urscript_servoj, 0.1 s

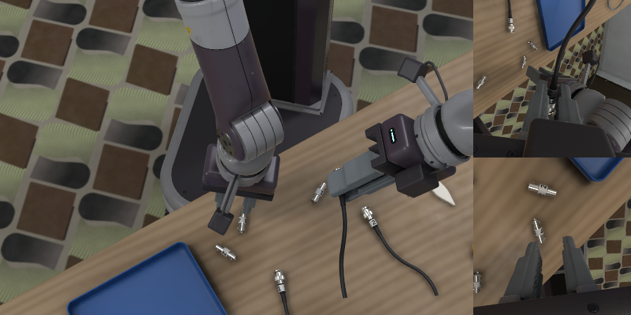R joints -41 61 28 60 -10 36 -138, 416 87 55, 0 -14 -99, 12 -98 14, 27. L joints 32 49 -1 115 -115 -52 110, 438 237 228, 26 -67 -69, 22 -66 72, 13. Torso joints 802. Camera 844 258 1079, -43 -16 -89, -26 96 -5
servoj([-0.7117, 1.0608, 0.4856, 1.0559, -0.1762, 0.6327, -2.4039]) # right
rq_move(182) # right
servoj([0.5542, 0.8492, -0.0149, 2.0024, -2.0112, -0.9025, 1.9228]) # left
rq_move(220) # left
set_torso([0.802])

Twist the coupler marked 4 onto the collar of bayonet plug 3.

servoj([-0.7252, 1.1065, 0.4789, 1.0234, -0.2035, 0.6206, -2.4264]) # right
servoj([0.5544, 0.8497, -0.0149, 2.0021, -2.0112, -0.9033, 1.9223]) # left
rq_move(254) # left
